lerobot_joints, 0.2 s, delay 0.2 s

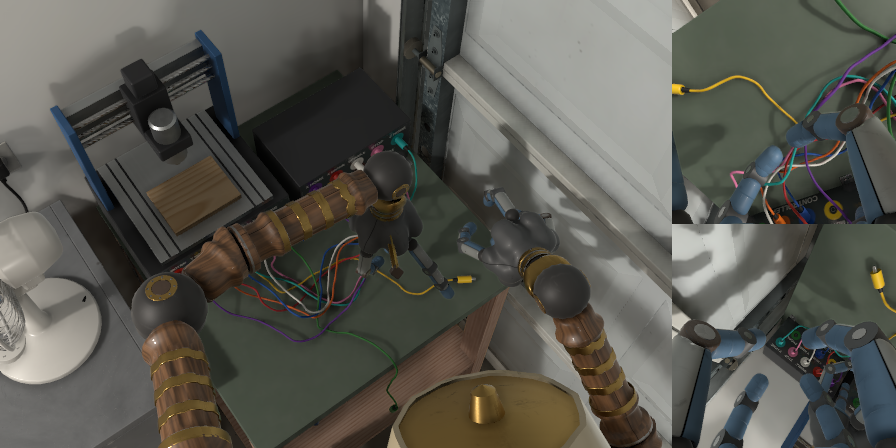R joints 59 24 -70 132 14 -85 -76, 715 -195 1025, 79 13 -60, -20 98 -5, 62, tips 0 -41 179, 40 0 179, 0 41 179, -40 0 179. L joints 20 76 -92 81 77 -86 21, 732 0 900, -1 0 -100, -75 67 0, 14, tips 0 17 163, 145 0 158, 0 -16 163, -146 0 157. Torso joints 354. Base. Camera 4 114 2301, 50 -2 -87, -9 -100 -3
{"right_j1.pos": 59.3, "right_j2.pos": 24.5, "right_j3.pos": -70.4, "right_j4.pos": 131.6, "right_j5.pos": 13.7, "right_j6.pos": -85.1, "right_j7.pos": -75.9, "right_grip.pos": 32, "right_thumb_x.pos": 0.0, "right_thumb_y.pos": -40.6, "right_thumb_z.pos": 178.7, "right_index_x.pos": 40.3, "right_index_y.pos": -0.4, "right_index_z.pos": 178.6, "right_middle_x.pos": 0.2, "right_middle_y.pos": 40.7, "right_middle_z.pos": 178.9, "right_ring_x.pos": -40.4, "right_ring_y.pos": -0.1, "right_ring_z.pos": 178.9, "left_j1.pos": 19.5, "left_j2.pos": 76.4, "left_j3.pos": -92.2, "left_j4.pos": 81.4, "left_j5.pos": 77.0, "left_j6.pos": -85.8, "left_j7.pos": 20.8, "left_grip.pos": 7, "left_thumb_x.pos": 0.0, "left_thumb_y.pos": 17.0, "left_thumb_z.pos": 163.0, "left_index_x.pos": 145.4, "left_index_y.pos": 0.0, "left_index_z.pos": 158.0, "left_middle_x.pos": 0.0, "left_middle_y.pos": -16.2, "left_middle_z.pos": 162.8, "left_ring_x.pos": -146.3, "left_ring_y.pos": 0.1, "left_ring_z.pos": 157.1, "t1.pos": 354.2, "forward.pos": 0.0, "left.pos": 0.0, "turn_left.pos": 0.0}

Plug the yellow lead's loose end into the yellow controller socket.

{"right_j1.pos": 59.2, "right_j2.pos": 24.6, "right_j3.pos": -70.3, "right_j4.pos": 131.5, "right_j5.pos": 13.7, "right_j6.pos": -85.1, "right_j7.pos": -75.9, "right_grip.pos": 32, "right_thumb_x.pos": 0.0, "right_thumb_y.pos": -40.2, "right_thumb_z.pos": 178.6, "right_index_x.pos": 40.2, "right_index_y.pos": -0.5, "right_index_z.pos": 178.8, "right_middle_x.pos": 0.4, "right_middle_y.pos": 41.3, "right_middle_z.pos": 178.6, "right_ring_x.pos": -40.5, "right_ring_y.pos": -0.1, "right_ring_z.pos": 178.8, "left_j1.pos": 19.5, "left_j2.pos": 74.3, "left_j3.pos": -93.6, "left_j4.pos": 79.9, "left_j5.pos": 74.9, "left_j6.pos": -83.5, "left_j7.pos": 21.0, "left_grip.pos": 15, "left_thumb_x.pos": 0.0, "left_thumb_y.pos": 25.0, "left_thumb_z.pos": 163.0, "left_index_x.pos": 145.5, "left_index_y.pos": 0.0, "left_index_z.pos": 157.8, "left_middle_x.pos": 0.0, "left_middle_y.pos": -25.2, "left_middle_z.pos": 162.8, "left_ring_x.pos": -146.8, "left_ring_y.pos": 0.1, "left_ring_z.pos": 157.5, "t1.pos": 354.3, "forward.pos": 0.1, "left.pos": -0.1, "turn_left.pos": 0.0}
